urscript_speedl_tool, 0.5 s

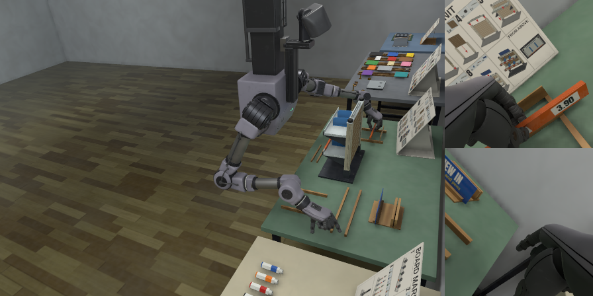R 312 1010 1047, 17 96 -22, 90 -24 -37, 64, tips 15 -7 125, 25 100 126, 5 44 74, -11 41 66, -27 38 59. L 839 1047 1934, -1 100 1, -87 -1 49, 3, tips 15 -37 124, 21 -54 126, 5 -55 125, -11 -40 59, -27 -38 54. Base. Camera 1095, -5 49 87, 99 10 0

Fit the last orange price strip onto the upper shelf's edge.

speedl(in_tool([0.000, 0.000, 0.000, 0.00, 0.00, 0.00]), a=5) # right
rq_move(86) # right
set_thumb([0.000, 0.000, 0.000]) # right
set_index([0.000, 0.000, 0.000]) # right
set_middle([0.000, 0.000, 0.000]) # right
set_ring([0.000, 0.000, 0.000]) # right
set_little([0.000, 0.000, 0.000]) # right
speedl(in_tool([0.001, 0.002, -0.045, 0.00, 0.00, 0.00]), a=5) # left
rq_move(255) # left
set_thumb([0.000, 0.000, 0.000]) # left
set_index([0.000, 0.000, 0.000]) # left
set_middle([0.000, 0.000, 0.000]) # left
set_ring([0.000, -0.002, -0.003]) # left
set_little([0.000, -0.002, -0.002]) # left
set_base([0.000, 0.000, 0.000])
